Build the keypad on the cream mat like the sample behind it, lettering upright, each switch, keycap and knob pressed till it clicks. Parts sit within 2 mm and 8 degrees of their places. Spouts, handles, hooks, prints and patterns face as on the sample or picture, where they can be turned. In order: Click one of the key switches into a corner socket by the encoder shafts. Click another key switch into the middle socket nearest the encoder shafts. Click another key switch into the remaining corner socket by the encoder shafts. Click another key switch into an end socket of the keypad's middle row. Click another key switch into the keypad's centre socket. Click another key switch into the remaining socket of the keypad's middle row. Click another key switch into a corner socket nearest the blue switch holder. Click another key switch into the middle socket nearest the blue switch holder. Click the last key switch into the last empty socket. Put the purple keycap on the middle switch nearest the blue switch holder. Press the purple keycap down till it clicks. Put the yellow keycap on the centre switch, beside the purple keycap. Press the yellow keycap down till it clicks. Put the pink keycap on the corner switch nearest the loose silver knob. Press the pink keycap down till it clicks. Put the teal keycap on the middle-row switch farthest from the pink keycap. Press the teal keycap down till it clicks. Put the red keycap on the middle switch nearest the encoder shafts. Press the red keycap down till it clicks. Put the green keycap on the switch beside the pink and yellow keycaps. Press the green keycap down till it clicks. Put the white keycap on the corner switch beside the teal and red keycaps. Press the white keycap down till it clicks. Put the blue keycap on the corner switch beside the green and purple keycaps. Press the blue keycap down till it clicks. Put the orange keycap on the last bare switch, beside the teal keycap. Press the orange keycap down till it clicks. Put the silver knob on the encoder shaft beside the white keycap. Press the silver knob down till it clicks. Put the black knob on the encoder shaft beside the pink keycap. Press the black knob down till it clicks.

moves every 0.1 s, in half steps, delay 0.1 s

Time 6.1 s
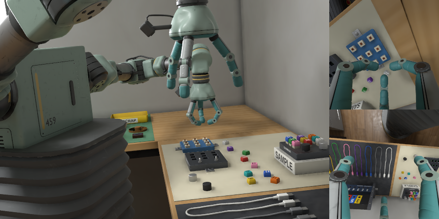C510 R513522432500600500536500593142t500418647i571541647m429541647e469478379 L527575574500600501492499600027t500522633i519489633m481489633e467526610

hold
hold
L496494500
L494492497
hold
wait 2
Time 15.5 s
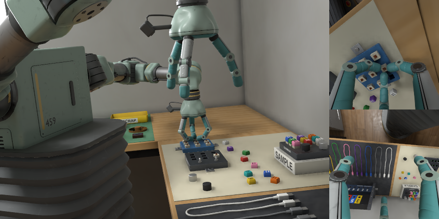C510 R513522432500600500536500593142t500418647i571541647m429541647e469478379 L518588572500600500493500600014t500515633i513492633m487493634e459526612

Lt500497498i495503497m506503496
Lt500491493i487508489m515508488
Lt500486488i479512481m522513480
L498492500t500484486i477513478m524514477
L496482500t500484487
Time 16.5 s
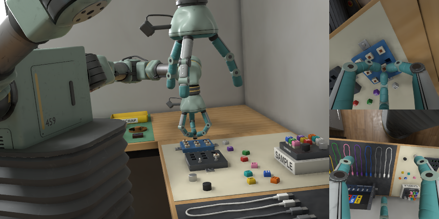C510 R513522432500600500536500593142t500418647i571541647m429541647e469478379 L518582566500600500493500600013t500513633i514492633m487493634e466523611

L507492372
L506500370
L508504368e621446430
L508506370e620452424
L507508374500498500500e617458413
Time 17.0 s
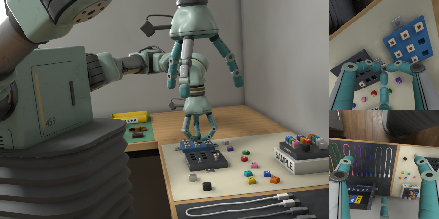C510 R513522432500600500536500593142t500418647i571541647m429541647e469478379 L520582543500600500493500600013t500513633i514492633m487493634e484516603

L505510390
L503514410
L501510438
L500506466
hold
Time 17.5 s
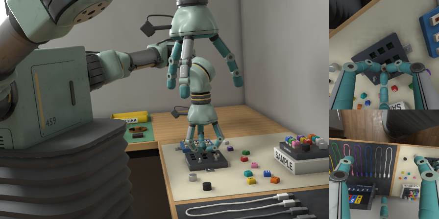C510 R513522432500600500536500593142t500418647i571541647m429541647e469477379 L522584522500600501492499600013t500513633i514492633m487493634e503510587

hold
Li476512479
hold
L498498500
L498502500
L498508500
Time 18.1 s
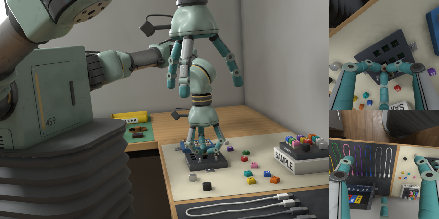C510 R513522432500600500536500593142t500418647i571541647m429541647e469477379 L522585520500600500492500600013t500513633i514492633m487493634e504510586

L498514500
L498518500
L498524500
L498526500
L498526500
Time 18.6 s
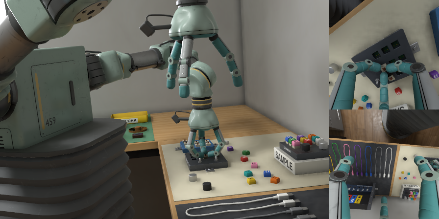C510 R513522432500600500536500593142t500418647i571541647m429541647e469477379 L522588520500600500492500600014t500514632i514492632m487493633e505511586

Li477513480
L498512500
L498502502
L498500502
hold
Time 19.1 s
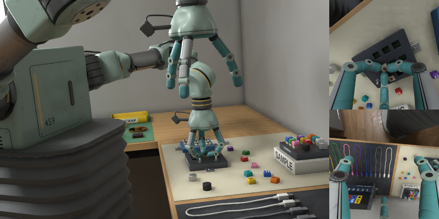C510 R513522432500600500536500593142t500418647i571541647m429541647e470478379 L522588520500600500492500600014t500514632i514493632m487493633e505511586

hold
L498500500
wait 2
L498498500t500491494i487507491m513507490
L498496504t500500499i499500500m501500500
L494488519t500502500i501499500m499499500
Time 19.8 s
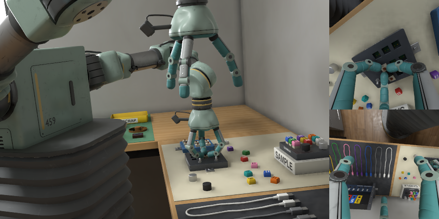C510 R513522432500600500536500593142t500418647i571541647m429541647e469477379 L522588520500600500492500600014t500515632i514493632m487493633e505511586

L487480541t500503500i503499500m497498500
L479478574500500500500t500505501i503499500m496499500
L472482597t500506500i504498499m495497499
L466488615t500504500i503498500
L463492621
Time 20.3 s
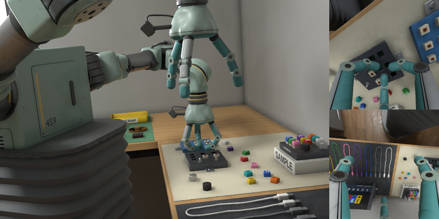C510 R513522433500600500536500593142t500418647i571541647m429541647e469477379 L519585532500600500492500600024t500520632i518491632m483490633e496512595

L463494622
L465498625i500499500
L465500625e367558551
L465504623
L467510607
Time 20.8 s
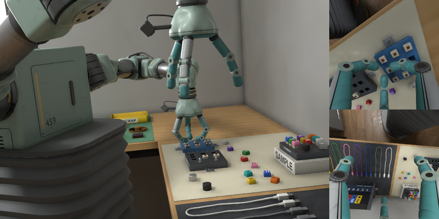C510 R513522432500600500536500593142t500418647i571541647m429541647e469478379 L512585560500600499492501600027t500521632i519489633m481489633e463524611

L473516587
L483518554
L491516527
L497510508
hold
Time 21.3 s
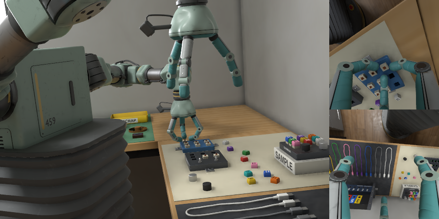C510 R513522432500600500536500593142t500418647i571541647m429541647e469478379 L509588572500600500492500600027t500521632i519489633m481489633e452528614

hold
hold
Lt500496500i496502500m504502500
Lt500495500
Li496502500m504502500
Lt500496500i496503500m504503500
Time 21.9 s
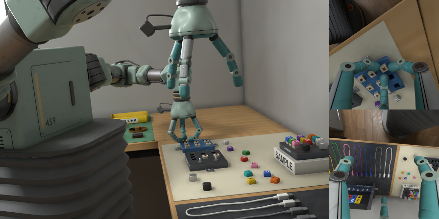C510 R513522432500600500536500593142t500418647i571541647m429541647e469478379 L509589572500600500492500600019t500517632i515491633m484491633e452528614

Lt500497500i496503500m504503500
Lt500496500i496503500m504503500
Lt500496500i500500499m505502500
Lt500501500i498501499m501500499
Lt500494495i490506492m510505492
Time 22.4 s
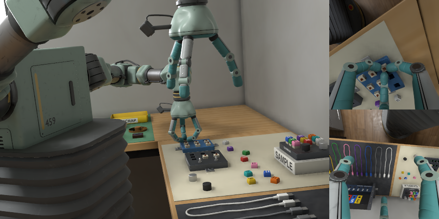C510 R513522432500600500536500593142t500418647i571541647m429541647e469478379 L509588572500600500492500600014t500514633i514492633m487493634e452528614

Lt500489491i482510486m516509486
L498496500t500488491i481511485m518510485
L496486500i480511484m518510484
L497474496
L499462476
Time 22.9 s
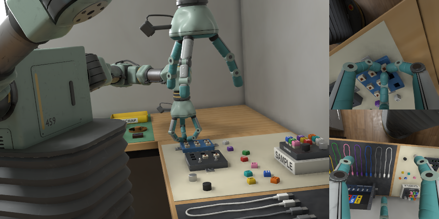C510 R513522432500600500536500593142t500418647i571541647m429541647e469478379 L509587572500600500492500600014t500514632i514492633m487493633e452528614

L502456450
L506462418
L509474392
L509486376
L508496370
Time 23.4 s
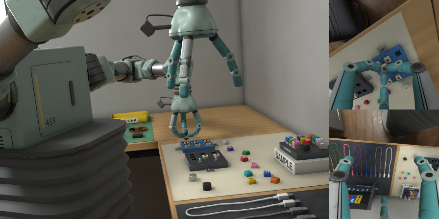C510 R513522432500600500536500593142t500418647i571541647m429541647e469478379 L510581556500600500492500600014t500514632i514492633m487493633e467522611

L508500368t500486489i479512482m520511482
L508504368t500484488i477513479m522512480
L507508372t500484487i476513478m523512479e633448417
L506510380
L504512400
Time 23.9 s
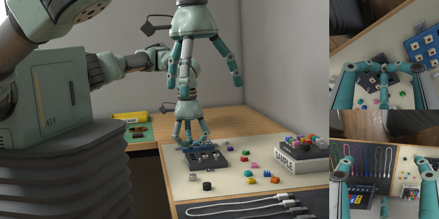C510 R513522432500600500536500593142t500418647i571541647m429541647e469478379 L512583532500600501492499600014t500514632i514492633m487493633e489514600

L503512422498500500500
L500510452
hold
hold
hold
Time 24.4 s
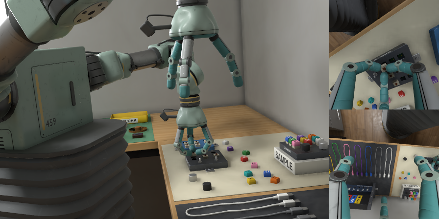C510 R513522432500600500536500593142t500418647i571541647m429541647e469478379 L513585519500600500492500600014t500514632i514492633m487493633e503510587

hold
hold
L500502498
L502506498
L502512498
L500518498
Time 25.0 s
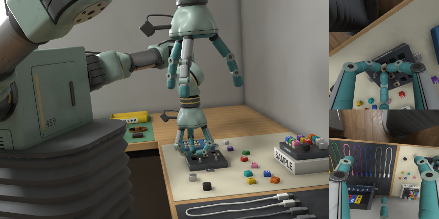C510 R513522432500600500536500593142t500418647i571541647m429541647e469478379 L513586519500600500492500600014t500514632i514492633m487493633e504510587

L498524500
L498528500
L498524500
L498520500
L498510500
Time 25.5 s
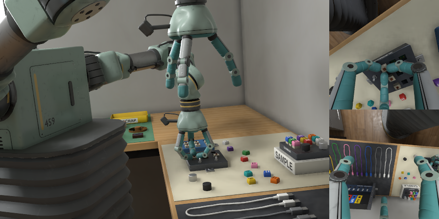C510 R513522432500600500536500593142t500418647i571541647m429541647e469478379 L513588519501600499492501600014t500515631i514493632m487493632e504512587

L498498500
L498496500
hold
hold
hold
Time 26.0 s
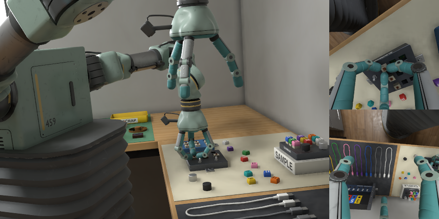C510 R513522432500600500536500593142t500418647i571541647m429541647e469478379 L513588519500600500492500600014t500514632i514493633m487493633e504512587

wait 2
Lt500491494i486507491m513507491
L498494500t500501500i499500500m501500500
L498492500t500502500i501499500m499499500
L500488504t500503500i503498500m497498500
L507482525t500504500i504498500m496498500
L514478554t500505500i504498500m494497500
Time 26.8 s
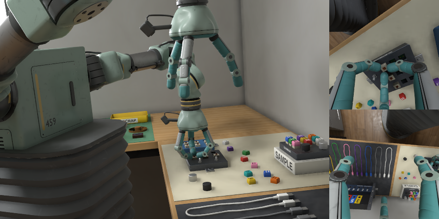C510 R513522432500600500536500593142t500418647i571541647m429541647e469478379 L514587519500600500492500600016t500516632i515492633m487493633e504512587

L524480587m496497500e425504568
L529486612i501499500
L533492627
L535498631t500501501
L536502633
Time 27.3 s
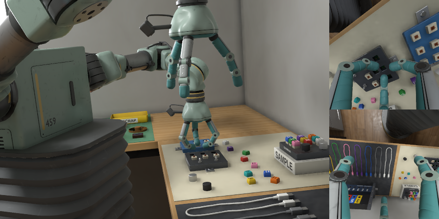C510 R513522433500600500536500593142t500418647i571541647m429541647e469477379 L519584536500600499492501600026t500521632i518490633m481489633e489514600

L537506629
L531512614
L525518594
L513518560
L507514529
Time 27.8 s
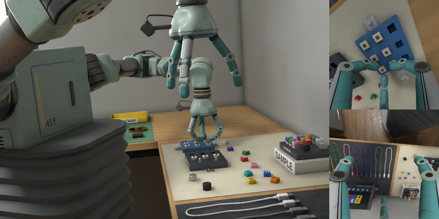C510 R513522432500600500536500593142t500418647i571541647m429541647e469478379 L526586561500600499492501600027t500522633i518490633m481489633e474520608

hold
hold
hold
hold
Lt500494500i495502500m505503500
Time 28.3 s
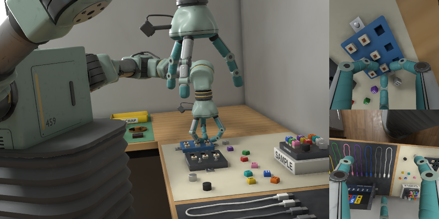C510 R513522432500600500536500593142t500418647i571541647m429541647e469478379 L527589565500600500492500600027t500522633i518490633m481489633e472521609

hold
Li495503500
Lt500496500i495503500m505503500
Lt500496500i495503500m505503500
Lt500496500i499500500m505503500
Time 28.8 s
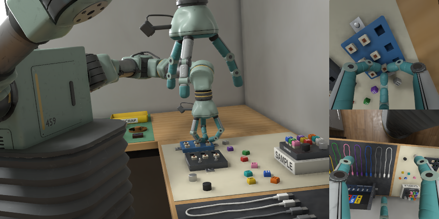C510 R513522432500600500536500593142t500418647i571541647m429541647e469478379 L527589565500600500492500600014t500515633i513493633m487493633e472521609

Lt500500499i498501498m502501498
Lt500493494i489506491m511506491
Lt500487490i481511484m518510484
hold
L498492500
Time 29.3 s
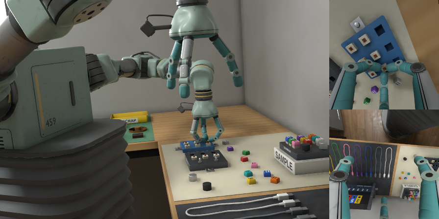C510 R513522432500600500536500593142t500418647i571541647m429541647e469478379 L527588565500600500492500600013t500514633i513493633m487493634e472521609

L496482500
L497470488t500487490i480511484m519511484
L500458468i480511483
L501458440t500486489m519511483
L505468410i479512482m520511482
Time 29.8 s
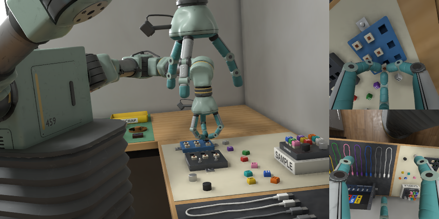C510 R513522433500600500536500593142t500418647i571541647m429541647e469478379 L527584562500600500492500600013t500514633i513493634m487493633e473520608

L505482390t500485489
L506494380t500485488i478512481e595458443
L505502378m521512481e598458435
L504508384i478513480
L502512396t500484487i477513480m522512480
